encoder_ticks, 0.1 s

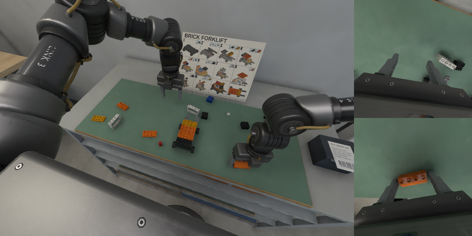R joints 97 19 -115 124 -67 -7 -4, 403 -147 33, 0 0 -100, 27 -96 0, 77. L joints 108 19 -126 82 -62 20 -24, 600 220 100, 0 0 -100, 6 -100 0, 70. Torso joints 774. Base. Head 19 52. Camera 121 25 583, 59 20 -78, 33 -94 0
3153,2266,736,3455,1284,1972,2005,77,3271,2267,617,2985,1338,2280,1780,70,774,0,0,2048,2267,2636

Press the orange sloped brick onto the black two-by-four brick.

3155,2267,736,3455,1284,1974,2003,37,3271,2267,617,2986,1338,2280,1780,70,774,0,0,2048,2267,2636
